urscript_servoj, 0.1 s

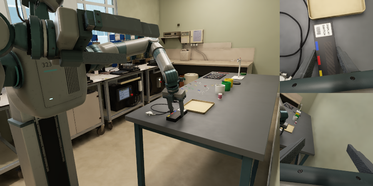R joints 51 30 -7 130 -96 74 -21, 554 -95 452, 42 90 -13, 84 -33 42, 128. L joints -46 103 17 126 65 -73 -43, 403 551 22, 3 31 -95, 100 -8 0, 60. Torso joints 675. Camera 790 -443 465, -53 80 -28, 84 54 -5
servoj([0.8830, 0.5241, -0.1177, 2.2602, -1.6803, 1.2858, -0.3596]) # right
rq_move(0) # right
servoj([-0.8019, 1.7967, 0.2925, 2.1966, 1.1322, -1.2773, -0.7587]) # left
rq_move(136) # left
set_torso([0.675])

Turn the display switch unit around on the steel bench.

servoj([-0.8018, 1.7988, 0.2937, 2.1952, 1.1360, -1.2766, -0.7599]) # left
rq_move(156) # left
